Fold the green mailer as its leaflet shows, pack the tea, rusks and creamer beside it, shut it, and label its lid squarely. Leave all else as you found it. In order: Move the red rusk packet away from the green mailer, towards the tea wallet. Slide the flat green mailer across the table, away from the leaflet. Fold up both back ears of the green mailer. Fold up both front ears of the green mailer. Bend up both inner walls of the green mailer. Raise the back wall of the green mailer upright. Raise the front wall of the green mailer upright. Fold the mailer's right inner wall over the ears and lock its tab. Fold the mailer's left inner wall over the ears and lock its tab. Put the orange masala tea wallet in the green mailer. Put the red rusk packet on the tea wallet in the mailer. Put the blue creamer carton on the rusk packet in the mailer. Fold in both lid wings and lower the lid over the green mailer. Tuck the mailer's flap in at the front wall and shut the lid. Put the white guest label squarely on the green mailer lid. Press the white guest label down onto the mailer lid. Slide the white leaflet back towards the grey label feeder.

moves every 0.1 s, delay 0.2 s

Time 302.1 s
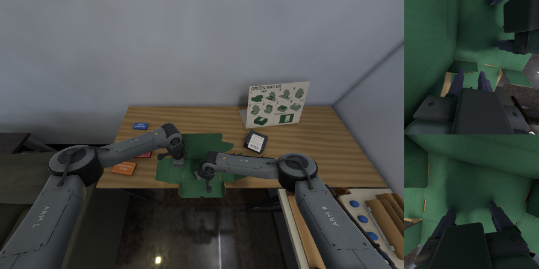C558 R499704311489597523591500542080e570600280 L470687320501600501501501400034e414589281 E500557

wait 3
R501494494502498500482
R502481490504496500478
R503478489507493501500
R504486489510489501474
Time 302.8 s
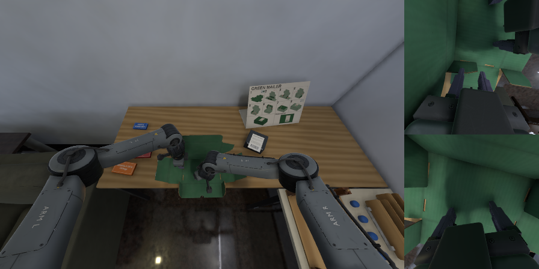C558 R499701309489596525590499544080e573598280 L470687320501600501501501400035e414589281 E500557

R504493489511487501500e516492499 L500503498
R504495489512487501479e515491499
R504495489512487501500
R504496488511486501496
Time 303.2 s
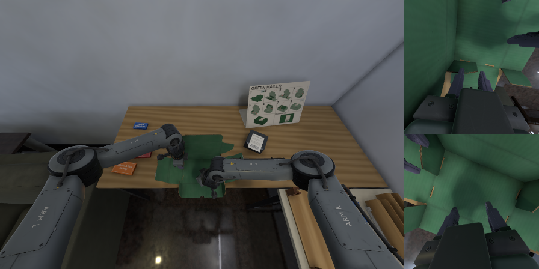C558 R500696305482591537581493558051e581594280 L469687320501600501501501400035e414589281 E500557

R504497488511486500500
R503496489512486501497e513495497
R502496488512486501500e519502493
R504496487512487501496e520507490
